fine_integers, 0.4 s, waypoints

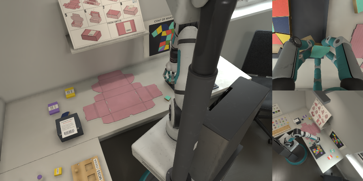R 396 -367 848, 0 1 -100, 96 28 0, 41, tips 0 -27 146, 28 -9 147, 18 25 147, -16 23 147, -25 -8 147. Base. Camera -190 463 1688, 56 -48 -68, -69 -72 -6
39578,-36650,84821,-18778,-25114,-62,4127,0,-2694,14631,2817,-921,14691,1774,2521,14675,-1643,2284,14670,-2507,-841,14664,0,0,0

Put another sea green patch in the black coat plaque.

38576,-47486,84783,-17770,-25906,9,2614,0,-2431,14519,2403,-658,14548,1501,2069,14445,-1441,1940,14455,-2176,-569,14516,84,12,-1
